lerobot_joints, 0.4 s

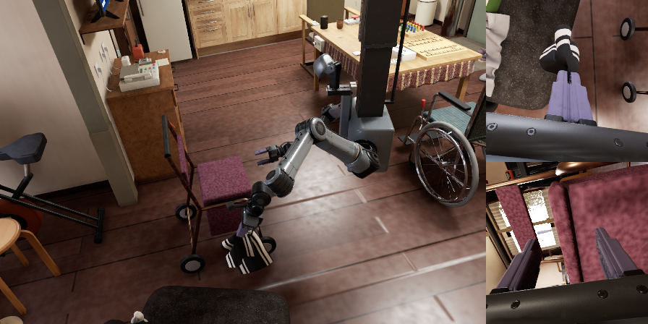R joints 22 58 -64 106 31 -12 -38, 578 -241 482, 94 32 -10, -10 -3 -99, 70. L joints 137 13 112 75 66 27 6, 527 625 777, 43 5 -90, 12 -99 0, 3. Torso joints 131. Base. Camera 287 1515 1784, 17 -79 -59, -98 -14 -11
{"right_j1.pos": 21.8, "right_j2.pos": 58.0, "right_j3.pos": -63.8, "right_j4.pos": 106.2, "right_j5.pos": 31.2, "right_j6.pos": -11.6, "right_j7.pos": -38.2, "right_grip.pos": 74, "left_j1.pos": 137.4, "left_j2.pos": 12.7, "left_j3.pos": 112.0, "left_j4.pos": 74.7, "left_j5.pos": 65.8, "left_j6.pos": 27.5, "left_j7.pos": 6.0, "left_grip.pos": 3, "t1.pos": 130.8, "forward.pos": 0.0, "left.pos": 0.0, "turn_left.pos": 0.0}

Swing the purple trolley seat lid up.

{"right_j1.pos": 21.8, "right_j2.pos": 58.0, "right_j3.pos": -63.8, "right_j4.pos": 106.2, "right_j5.pos": 31.2, "right_j6.pos": -11.6, "right_j7.pos": -38.2, "right_grip.pos": 74, "left_j1.pos": 137.4, "left_j2.pos": 12.7, "left_j3.pos": 112.0, "left_j4.pos": 74.7, "left_j5.pos": 65.7, "left_j6.pos": 27.5, "left_j7.pos": 6.1, "left_grip.pos": 0, "t1.pos": 130.8, "forward.pos": 0.0, "left.pos": 0.0, "turn_left.pos": 0.0}
